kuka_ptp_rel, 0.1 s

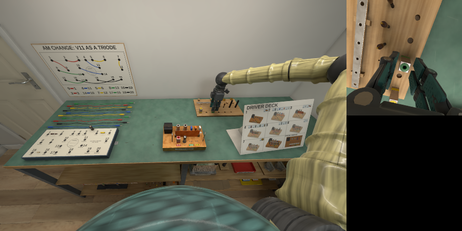R joints 121 53 35 94 -71 -62 -53, 761 -460 71, -1 -1 -100, -99 17 1, 33. Torso joints 650. Base. Camera 130 -16 681, 69 -13 -71, -19 -98 0

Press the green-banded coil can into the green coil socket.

PTP_REL {A1 -0.33, A2 -0.11, A3 -0.13, A4 -0.04, A5 -0.08, A6 0.42, A7 0.06}
